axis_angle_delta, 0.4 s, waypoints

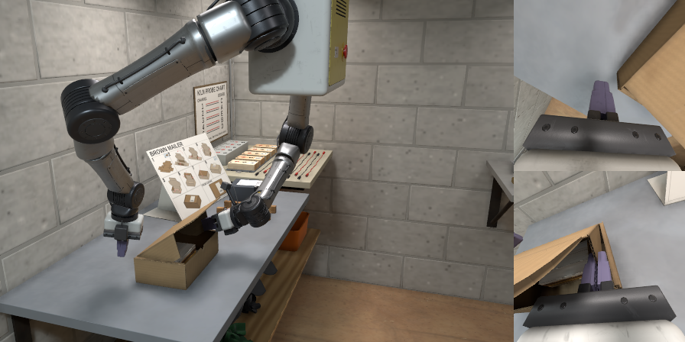R 317 -95 104, 93 -1 -36, -6 -99 -13, 2. L 462 145 104, 18 -2 -98, -90 -40 -16, 0. Base. Camera -247 1085 639, 31 -91 -27, -95 -32 -1

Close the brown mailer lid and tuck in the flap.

right position: 0.0 0.0 0.0; rotation: 0.72 -0.62 -0.32 0.3; gripper: 0.0
left position: -1.1 -8.6 -2.0; rotation: 0.16 0.37 -0.91 22.9
base: 0.0 0.0 0.0
